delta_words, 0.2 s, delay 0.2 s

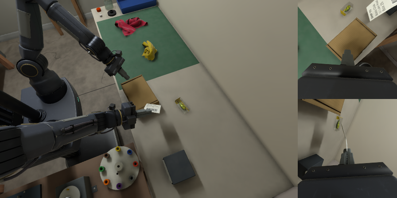R -29 616 265, 88 35 32, 11 -80 59, 0. L -152 658 496, 53 82 -22, -38 0 -92, 0. Base. Camera 820, -4 88 48, 100 4 0

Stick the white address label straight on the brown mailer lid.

R left 26 down 7 away 74 tipaway 2 ccw 18 open 1 L right 0 B500500500
